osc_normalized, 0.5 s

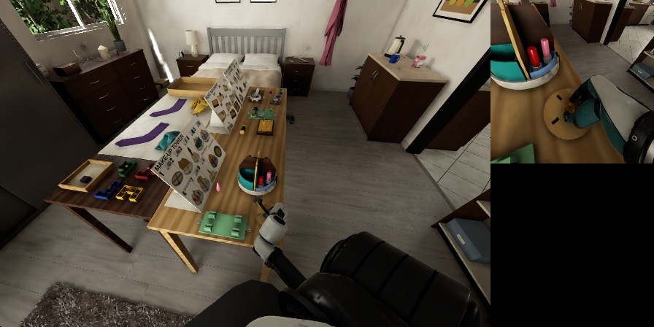R 371 -404 22, 50 5 -86, 10 -100 0, 13, tips 15 27 124, 15 67 125, 6 43 74, -10 40 66, -22 38 59. Base. Head -34 43. Camera 82 -90 745, 59 -39 -70, -56 -83 -1

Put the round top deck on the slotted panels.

[0.000, 0.000, 0.000, 0.000, 0.000, 0.000, 1.00, 0.014, 0.126, -0.042, 0.025, -0.126, -0.047, 0.000, 0.000, -0.019, 0.000, 0.007, -0.013, 0.005, 0.006, -0.013, 0.000, 0.000, 0.000, 0.000, 0.000]
